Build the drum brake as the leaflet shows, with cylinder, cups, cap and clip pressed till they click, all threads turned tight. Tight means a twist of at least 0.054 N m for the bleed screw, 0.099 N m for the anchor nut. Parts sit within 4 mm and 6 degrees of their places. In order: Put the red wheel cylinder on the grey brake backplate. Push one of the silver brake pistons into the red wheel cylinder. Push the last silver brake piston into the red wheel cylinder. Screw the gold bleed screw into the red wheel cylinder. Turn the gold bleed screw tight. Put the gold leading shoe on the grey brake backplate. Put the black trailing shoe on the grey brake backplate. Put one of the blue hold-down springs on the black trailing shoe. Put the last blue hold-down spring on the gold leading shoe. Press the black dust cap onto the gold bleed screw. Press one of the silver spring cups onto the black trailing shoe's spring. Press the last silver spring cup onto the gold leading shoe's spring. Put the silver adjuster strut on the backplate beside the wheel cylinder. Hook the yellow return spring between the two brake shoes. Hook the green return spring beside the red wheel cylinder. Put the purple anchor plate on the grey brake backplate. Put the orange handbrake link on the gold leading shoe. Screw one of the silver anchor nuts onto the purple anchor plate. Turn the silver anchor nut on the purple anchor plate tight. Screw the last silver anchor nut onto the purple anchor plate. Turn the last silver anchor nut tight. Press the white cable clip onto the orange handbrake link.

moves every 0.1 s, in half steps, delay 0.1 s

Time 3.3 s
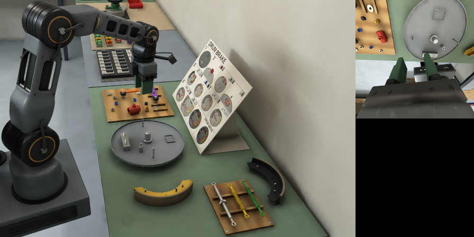C534 R480658521500600499549499413042e427581460

R469560594
R470566590500498500500
R472574584500496500500
R477584570
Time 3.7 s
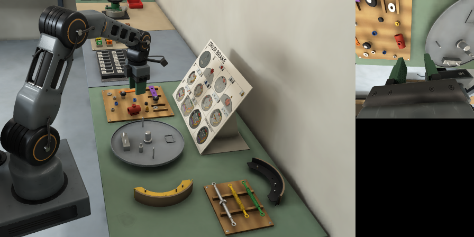C534 R473672542500600498550499414042e432588475

R482588554
R492574531
R499552512
R502526501
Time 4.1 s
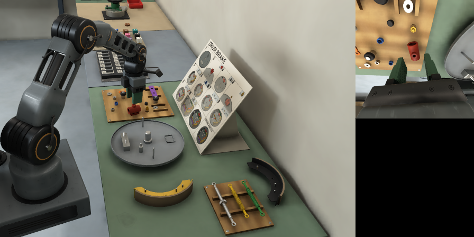C534 R469687551500600498551498414042e435597487

hold
hold
R500500500
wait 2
R498512499
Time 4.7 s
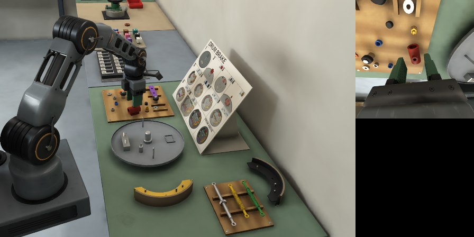C534 R470691552500600499551499414042e436598488

R498524499
R497534498
R497538498502502501500
R498530499
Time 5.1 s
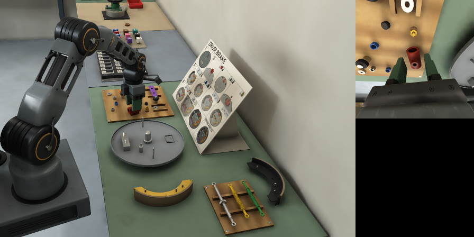C534 R469695551500600499551499414042e436599490

R500518500
R500508500
hold
hold
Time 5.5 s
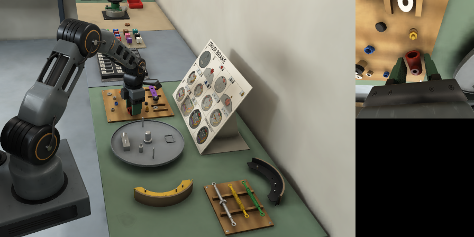C534 R469700551500600500550500413042e437601491

R500500500500500500473
hold
hold
hold
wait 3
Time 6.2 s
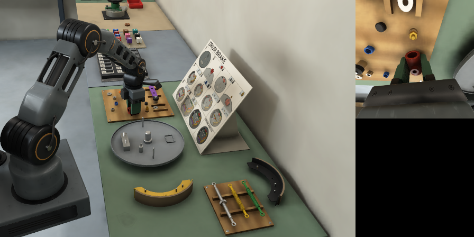C534 R469700551500600499550500413028e437601491

hold
R501480498500498500500
R505460494500494500500
R526446469500476500500
R547444440499454502500
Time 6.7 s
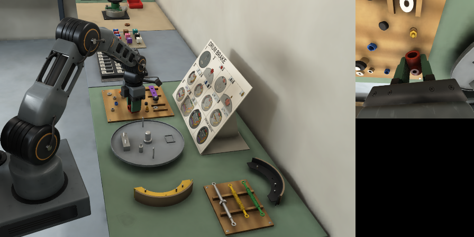C534 R469696551500600500552500415028e437599489

R561452421499440502500
R566464415499432502500
R569476411499430502500
R573482409500430500500
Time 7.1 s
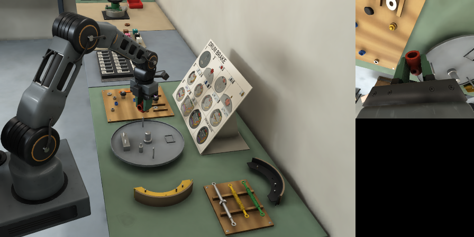C534 R482686535499600499583500444028e439592478

R573488409500428500500
R570496410499428502500
R567510413499432502500
R561524421500438500500
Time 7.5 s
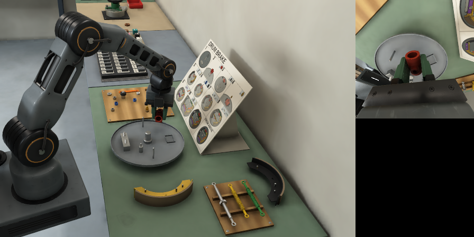C534 R495684518499600499599501489028e443590469

R540534450500460500500
R516536479498484499500
R504524495
R501508498500498500500
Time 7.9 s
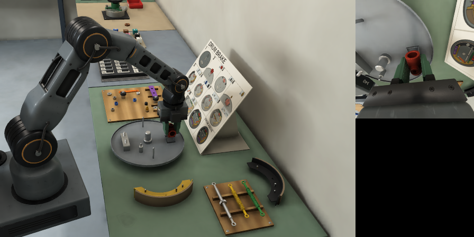C534 R506690504499600499596501526028e449592467

hold
hold
hold
R497504500
R494510501500502500500
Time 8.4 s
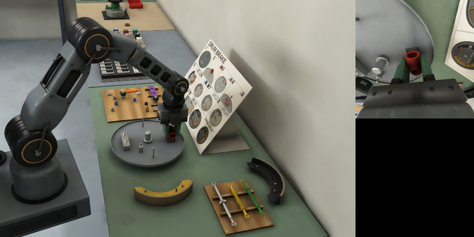C534 R506691504499600499596501527028e450592467

R497512500
R500510500
R500512500
R500514503
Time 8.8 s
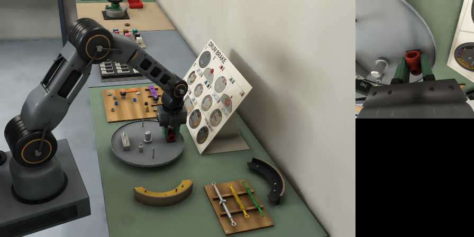C534 R506694503499600499596501526028e450593467

R499520502500500500500
R499526502
R499532502
R500534503
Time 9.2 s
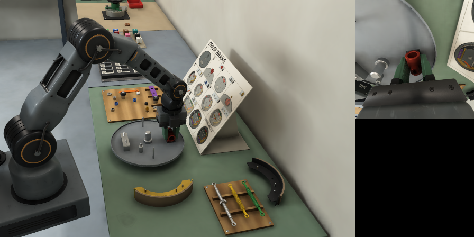C534 R505694503500600499596500526028e451593467

R500534503
hold
hold
hold
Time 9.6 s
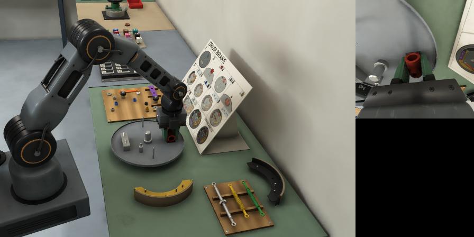C534 R505696503500600499596500526028e451594468

R502516501
R502510501
R500502503
R500494503
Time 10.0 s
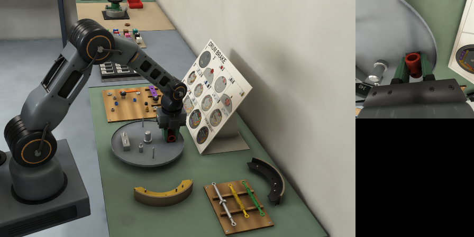C534 R505696503500600499596500526028e451594468

hold
hold
R502494501500500500510
R502494501500500500506
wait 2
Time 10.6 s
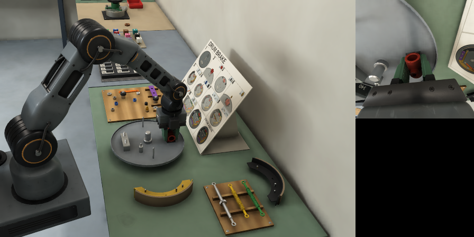C534 R506695504500600499596500526030e451593468

R500498500499500502500
R500482500
R498460503497504500500
R488432516490520497500
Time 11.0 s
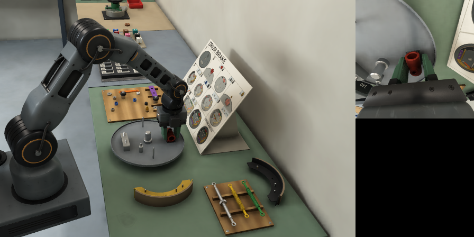C534 R506693504499600499596501526034e450593467

R477416535481540496505
R463426553471558498500
R452448564464572501500
R447468571462578507500
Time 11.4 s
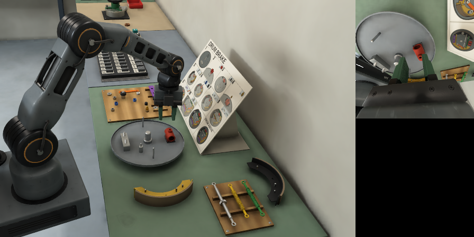C534 R501677511499599485600501498034e444590470

R445480574464578511500
R443490573467578518500
R439498575469580522500
R440502577472580527500
